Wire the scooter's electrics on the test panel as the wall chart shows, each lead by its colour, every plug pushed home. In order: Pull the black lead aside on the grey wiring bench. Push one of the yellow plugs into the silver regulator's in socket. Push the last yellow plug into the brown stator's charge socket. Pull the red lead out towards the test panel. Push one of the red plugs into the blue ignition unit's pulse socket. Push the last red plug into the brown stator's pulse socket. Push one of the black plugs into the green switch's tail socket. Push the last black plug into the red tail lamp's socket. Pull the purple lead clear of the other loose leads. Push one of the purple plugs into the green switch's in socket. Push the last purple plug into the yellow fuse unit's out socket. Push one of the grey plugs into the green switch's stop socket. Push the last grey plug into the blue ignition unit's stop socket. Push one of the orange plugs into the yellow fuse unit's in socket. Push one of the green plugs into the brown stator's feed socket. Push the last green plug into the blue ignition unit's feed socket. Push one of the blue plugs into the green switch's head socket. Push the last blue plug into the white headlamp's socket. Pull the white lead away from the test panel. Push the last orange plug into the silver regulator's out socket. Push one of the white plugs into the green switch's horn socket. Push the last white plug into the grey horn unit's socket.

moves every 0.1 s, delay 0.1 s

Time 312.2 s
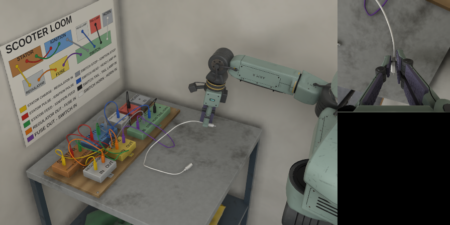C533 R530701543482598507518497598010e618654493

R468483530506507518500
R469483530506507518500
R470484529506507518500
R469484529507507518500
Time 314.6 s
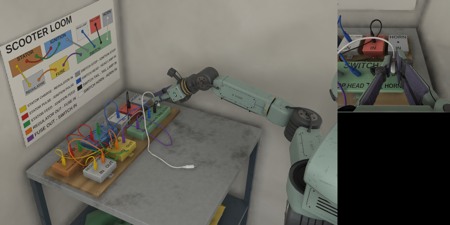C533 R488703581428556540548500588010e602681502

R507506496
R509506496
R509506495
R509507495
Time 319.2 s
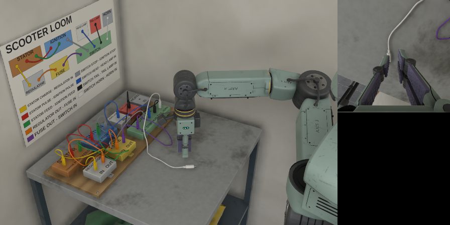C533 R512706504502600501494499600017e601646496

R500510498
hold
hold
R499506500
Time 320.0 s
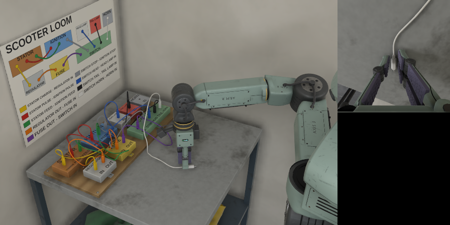C533 R512715502504600500495500600017e600649497

R500505500
R500503500
hold
hold
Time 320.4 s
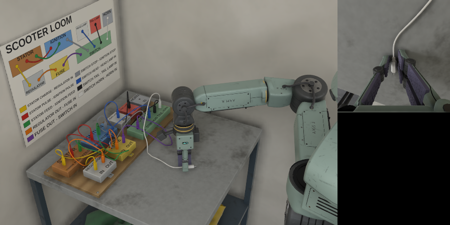C533 R512717502503600500495500600017e600650498

R500501500500500500482
hold
hold
hold
hold
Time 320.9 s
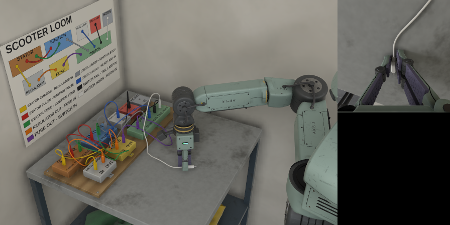C533 R512718502503600500495500600011e600650498

hold
hold
hold
R496488507500501501500
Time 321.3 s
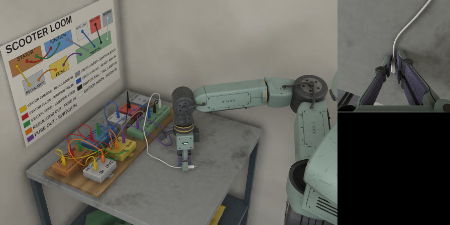C533 R512718502503600500495500600010e600650498

R492474515501502503500
R488467524502503507500
R484465533503505510500
R482469539503506512500
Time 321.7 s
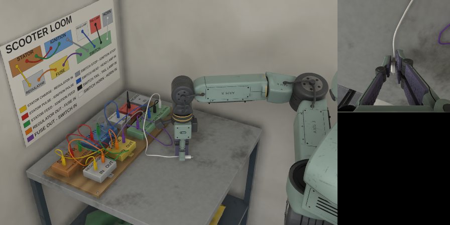C533 R508708508498600501497499600010e599648497

R480473541503506512500
R480477541504506513500
R480477543504507514500
R480476544504508514500
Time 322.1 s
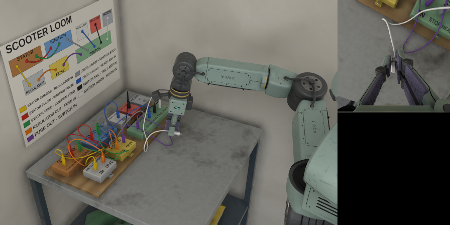C533 R500696525481598506507495600010e598648497

R479477543504508514500
R479479544504507515500
R479479545505507515500
R479482545505508515500
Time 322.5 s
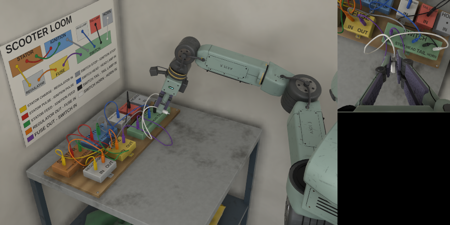C533 R491686544462591513519494598010e594651499

R479486545504508515500
R479491547504508515500
R478494549505508515500
R477497549505508515500
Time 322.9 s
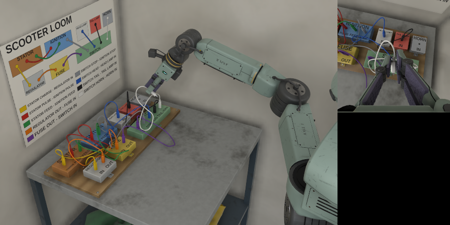C533 R482679564445580523532495595010e587655501

R477498548505508515500
R478501547504508514500
R478507545504507513500
R481521538504506510500
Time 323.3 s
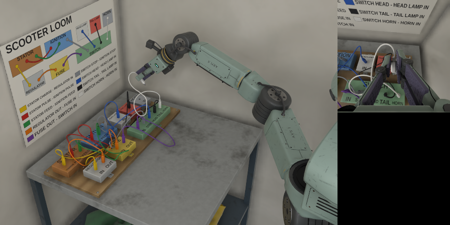C533 R472678585432566533543498590010e574662502

R486535528503504506500
R492540516
R497537506501501501500
R499530501
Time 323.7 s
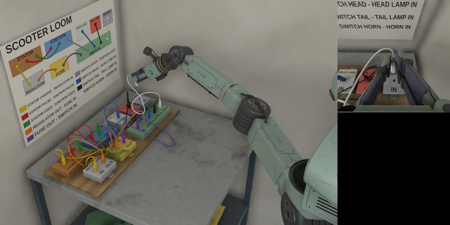C533 R465691598428558539548500588010e561671501

R500521500
R499512499
hold
hold
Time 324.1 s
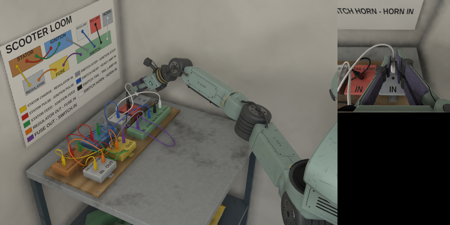C533 R465701598428557540548500588010e563676502

hold
R502503499
R503506499
R504507499
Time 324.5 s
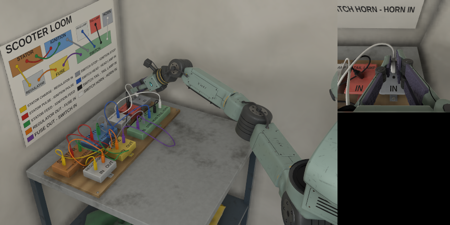C533 R466702598428557540548500588010e564677502

R503506498
R503506498
R504507498
R505507497
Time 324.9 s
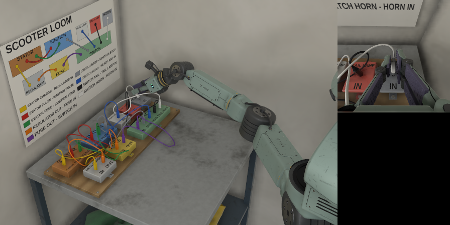C533 R467703597428556540548499588010e567678503

R507507496
R509507495
R510507495
R509508495
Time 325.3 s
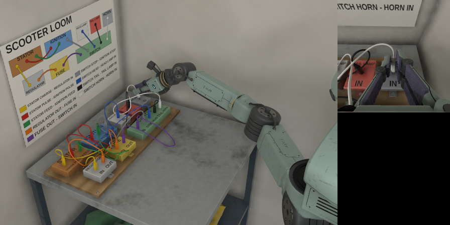C533 R468702596427555541548499588011e571679503

R507506496
R504507498
R500507500
R499511501
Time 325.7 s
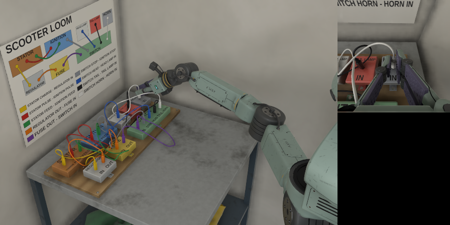C533 R470703595427556540548499588009e575679504

R499513500
R500515500
R499517501
R499515501
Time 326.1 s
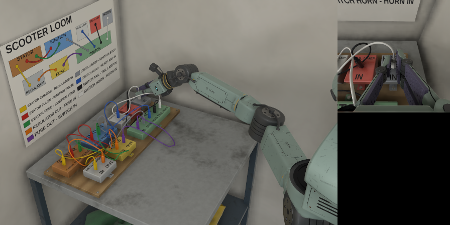C533 R470705595427556540548500588009e574680504

R499515501
hold
R499516501
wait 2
R499508501
R499502501498500498510
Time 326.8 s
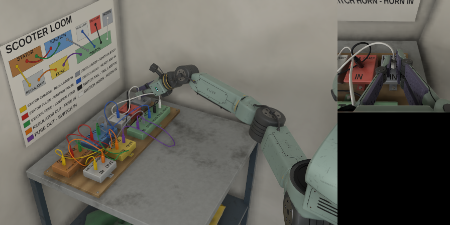C533 R470705595427555540548500588009e575681504

R499500501499500498508
hold
hold
hold
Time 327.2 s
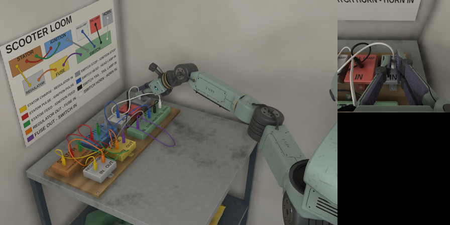C533 R470704595428557539548500588009e574679504

hold
hold
hold
hold
hold
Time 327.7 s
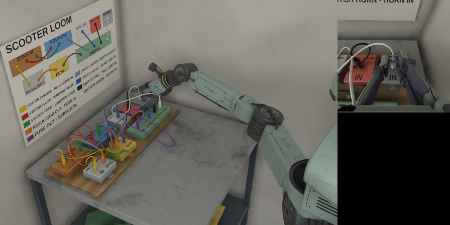C533 R470704595428557540548500588017e573679504

R509489494
R519477489499500500500
R525466487498500498500
R525460486497500495500
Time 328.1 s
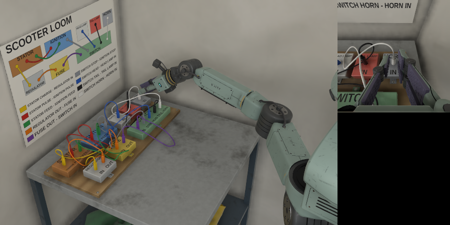C533 R476698593429558540548500588017e580677504

R528461484495500491500
R533466481492500487500
R537475479490500484500
R538484478490499483540
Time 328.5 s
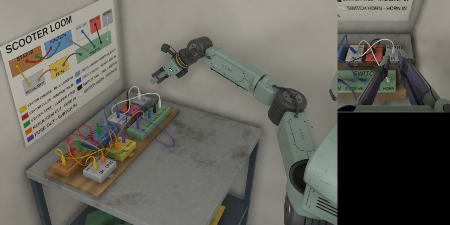C533 R488682585438571535549500587017e588664503

R540490478490499483540
R541493478490500483540
R541494477490500483537
R540495477490500484500
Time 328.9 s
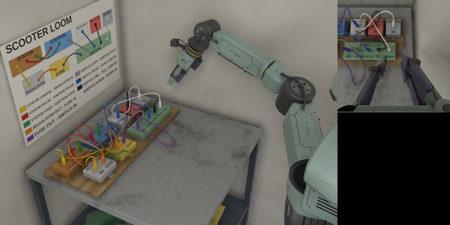C533 R506678576458587524549500587034e591653500

R540495477491500485500
R535496479493500488500
R528497484495500492500
R521498489
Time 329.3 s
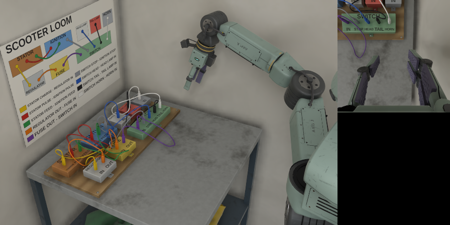C533 R521676567475596514549500587059e596646497

R511499494
hold
R500500499
hold
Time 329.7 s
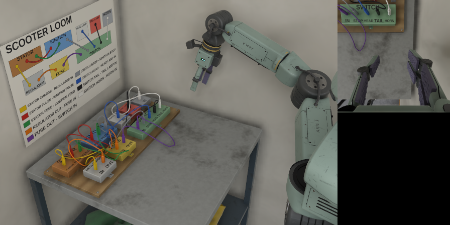C533 R525676565477596513549500587059e600645496

hold
hold
hold
hold
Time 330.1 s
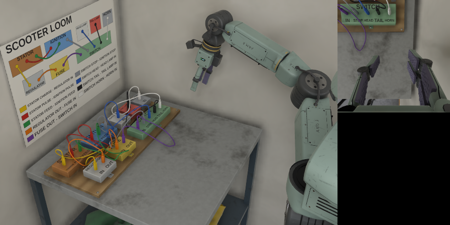C533 R525676565477596513549500587059e600645496

hold
hold
hold
hold
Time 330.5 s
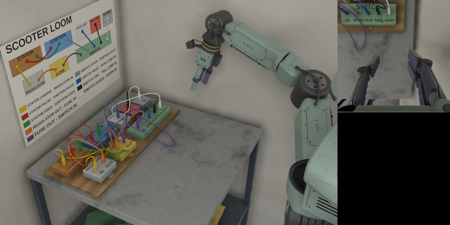C533 R525676565477596513549500587059e600645496

done
